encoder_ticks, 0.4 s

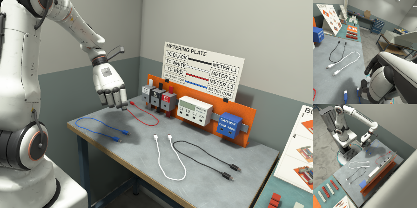R joints -31 13 108 -63 105 127, 499 94 167, 22 -11 -97, -43 -90 1, 9, tips 24 45 155, 25 89 157, 9 62 105, -14 57 94, -31 55 85. Torso joints 512. Base. Camera -101 -543 596, 72 55 -42, 63 -77 8
1697,2192,3276,1327,3244,3492,9,24,45,155,25,89,157,9,62,105,-14,57,94,-31,55,85,512,0,0,2048

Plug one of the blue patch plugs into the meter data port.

1709,2279,3216,1374,3298,3627,9,24,45,155,24,89,157,9,62,106,-14,57,94,-30,55,85,512,0,0,2048
